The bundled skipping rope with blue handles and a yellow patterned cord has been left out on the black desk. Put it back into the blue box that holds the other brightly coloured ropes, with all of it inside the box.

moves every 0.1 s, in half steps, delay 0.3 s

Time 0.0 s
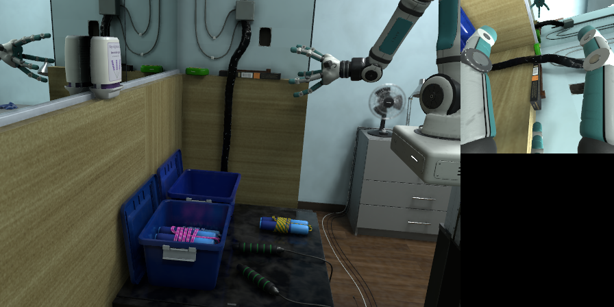C516 R563529620406507534529462588158t500410647i585472647m553573647r447573647l415472647e646448537

hold
R499504494498500496500
R496514488494498491500
R491524480491496485500
R489532476488496478500
R490540472486496474500
R492550468484496470500
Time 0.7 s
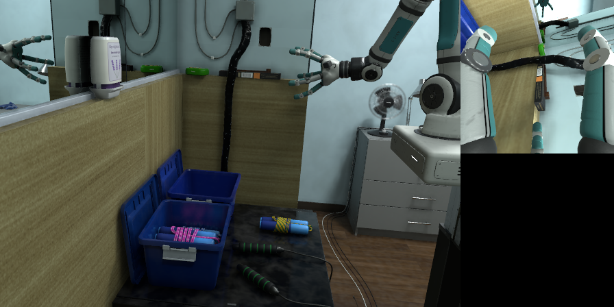C516 R562532618406514532525464590158t500410647i585472647m553573647r447573647l415472647e646448535

R493556467483498467500
R495558468481498466500
R495560471481498466500
R495562475484500466500
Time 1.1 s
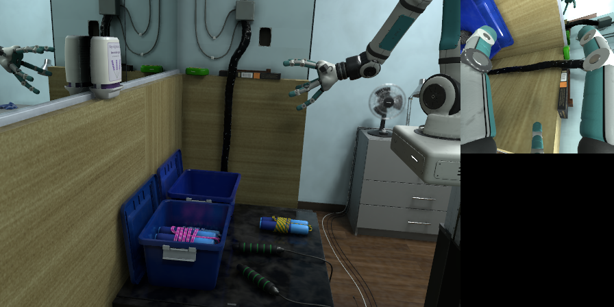C516 R560543611411537527516470594158t500410647i585472647m553573647r447573647l415472647e647447531

R494566477484502466500
R491570477484502466500
R487574480484502466500
R481580481484502466500
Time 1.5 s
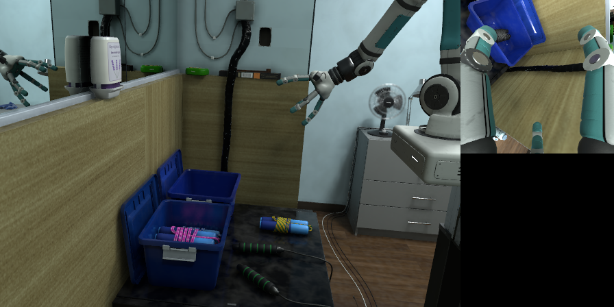C516 R559558605424561520510480597158t500410647i585472647m553573647r447573647l415472647e646447532

R477588480484502466500
R475596479483502467500
R476598478482502469500
R480600475484502470500
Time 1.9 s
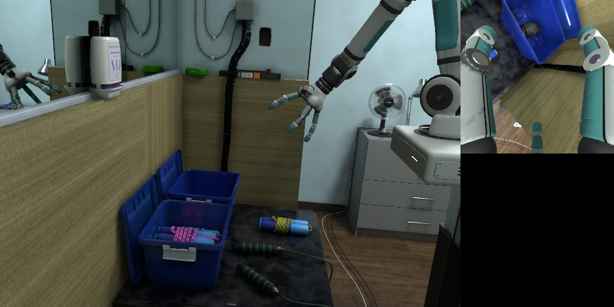C516 R556576601442580513507489599158t500410647i585472647m553573647r447573647l415472647e636450541

R486602474485502471500
R493602474487502472500
R499602476489502473500
R506602476491504473500
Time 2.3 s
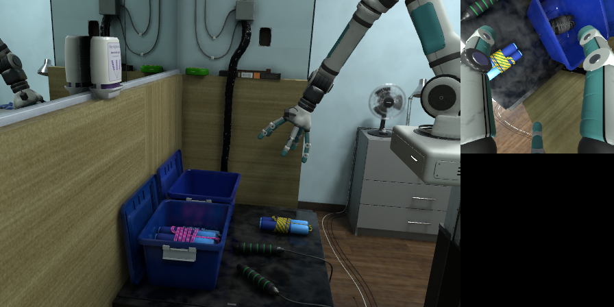C516 R551599595462592503507500600158t500410647i585472647m553573647r447573647l415472647e619458553

R511602476493506474500
R512602474498506475500
R515598474501504477500
R515594474503504481500
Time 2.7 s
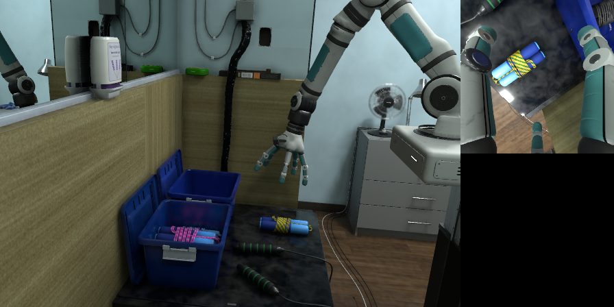C516 R552621590481598496510506599158t500410647i586472647m553573647r447573647l415472647e603471562

R514582475504504486500
R510568478504504491500
R508552481504502493500
R507538486503500495500
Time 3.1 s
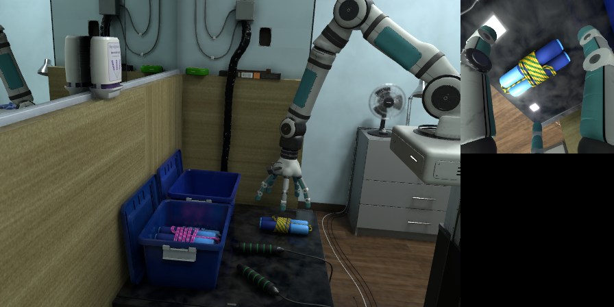C516 R555642585496600498514503599158t500410647i586472647m553573647r447573647l415472647e590485565

R504522491
hold
R503500499
hold
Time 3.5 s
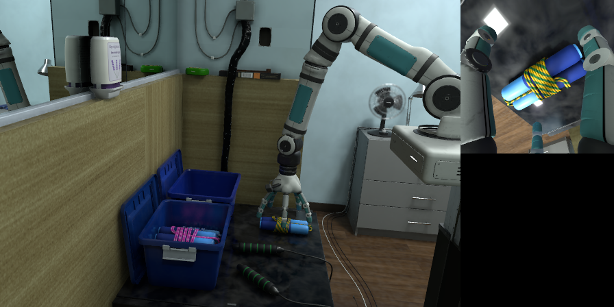C516 R556651581500600500515500599158t500410647i586472647m553573647r447573647l415472647e584492564

R503498499
hold
hold
R503496499
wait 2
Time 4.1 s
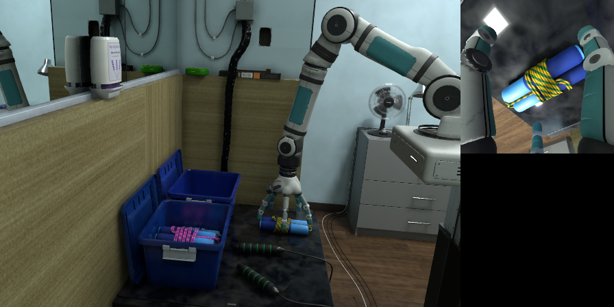C516 R556652581500600500515500599158t500410647i586472647m553573647r447573647l415472647e584492565

R503502499
R503522499500502500500t500504500i496501500m498497500r502497500l504501500
R504544501t500507500i493502500m496494500r504494500l507502500
R504554501t500510500i491503500m494492500r506492500l509503500
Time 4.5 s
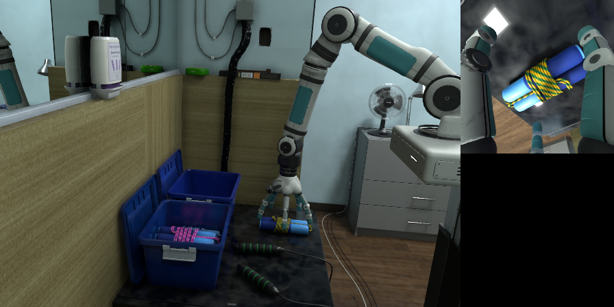C516 R557651581500600500515500599158t500410647i586472647m553573647r447573647l415472647e584492564

R502550501t500510500i490503500m494492500r506492500l510503500
R503536499t500509500i490503500m494491500r506491500l510503500
R503524499t500506500i490504500m494491500r506491500l510504500
R503512499t500505500i490504500m494491500r506491500l510504500
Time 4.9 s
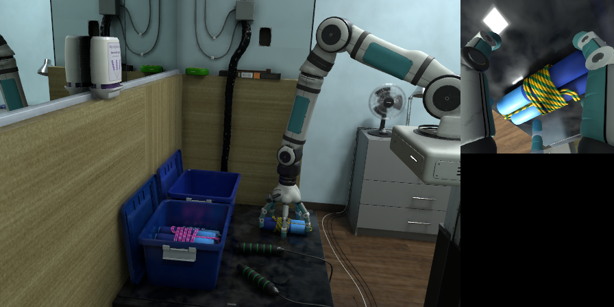C516 R557662581500600500516500599143t500421647i576475647m547564647r453564647l424475647e581501567

Rt500505500i490504500m493491500r507491500l510504500
Rt500507500i489503500m493491500r507491500l510503500
Rt500507500i489503500m500501500r499502500l511503500
Rt500508500i489504500l511504500
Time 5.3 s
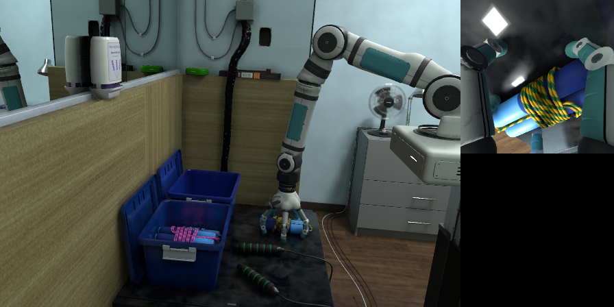C516 R557666581500600500516500599122t500428647i564479647m540555647r460555647l436479647e580504568

Rt500508500i489504500m503503500l511504500
Rt500508500i490504500l509504500
Rt500508500i496502500l504503500
Rt500507500i495503500r499500500l504502500
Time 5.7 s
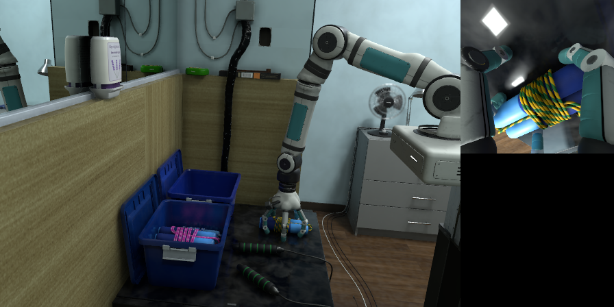C516 R557665581500600500516500599117t500438647i554481647m539556647r460557647l447482647e580504568

Rt500504500
Rt500505500
Rt500501499i499502499m500498500r500498500
Rt500505499i493503499m496493501r504493501l507503499
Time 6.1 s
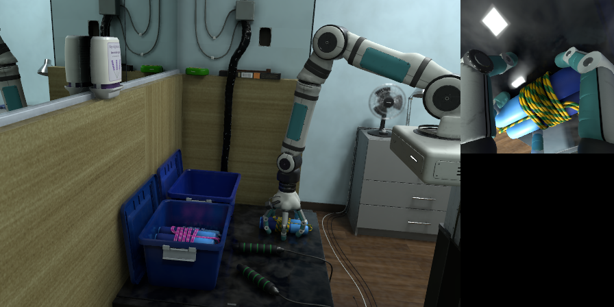C516 R557665581500600500516500599113t500446647i549483647m540557647r459558647l451483647e580504568

Rt500508498i488505497m493488500r507488500l512505497
R500492500t500509499i486506498m491486500r508487500l514506497
R501478498t500508499i488505497m491487499r508487499l513506497
R499460497t500507499i489506498m492488499r508488499l511506498
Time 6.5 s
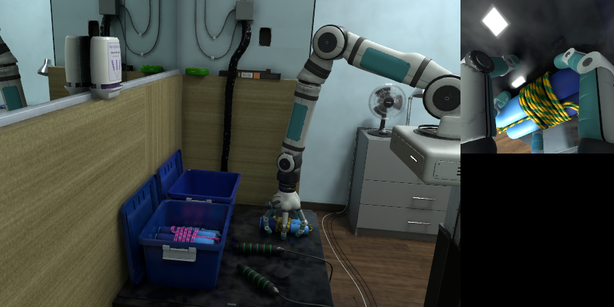C516 R557665581500600500516500599105t500452646i545484646m539554647r461555647l455484646e580504568

R498442496t500494501i507501501m496492500r505492500l492500501
R493434493i511501502m494489500r507488500l488500502
R489436491i513501502m493488500r508487500l487501502
R488448492i511502502m493487500r509487500l489502502
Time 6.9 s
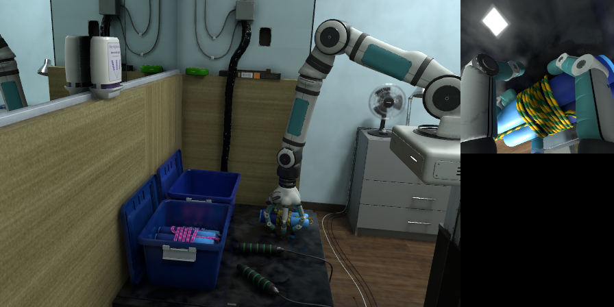C516 R556658581500600500516500599089t500459645i538484645m533548646r466548646l463484645e582498566

R495472497m493488499r508488499
Rm493488499r508488499l493505500
Ri505506500m492488499r508488499
Rm492488499r508488499l495507500
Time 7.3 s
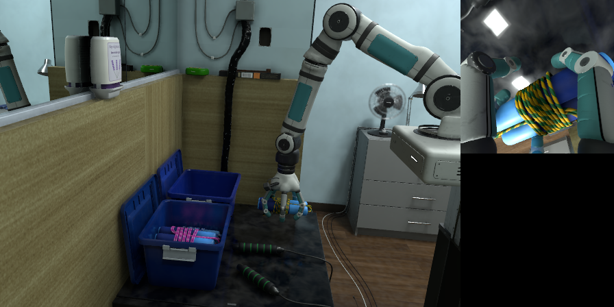C516 R554648579500600500516500599087t500451646i547479647m531543647r469543647l453479647e585489562

Ri504508499m492488498r507488498l496508499
Rm492488498r507488498
Ri504509499m493487498r507487498l497509499
Ri504510499l497510500
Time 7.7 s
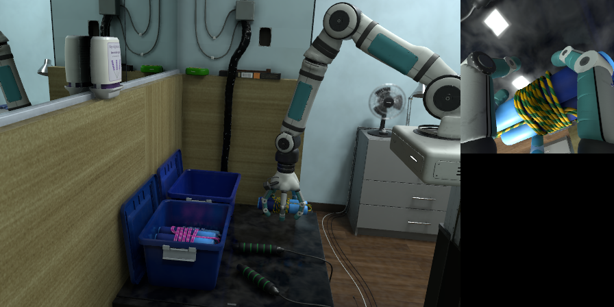C516 R554648580500600500516500599085t500451646i547479647m530542647r471542647l452478647e585489562

R498490499i504511500m493487498l497511500
R490470493r507487498
R479450484i504512500m492486498l497512500
R469440478i504513500l497513500
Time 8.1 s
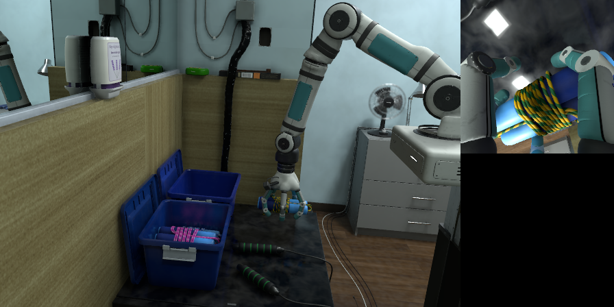C516 R554647580500600500516500599084t500451646i546479646m530541646r471541647l453479646e585489562

R459436471r507486498l497514500
R445434464i504514500m492485498
R434434459496500499500i504515500l497515500
R425440454493498500500m493484498l497516500
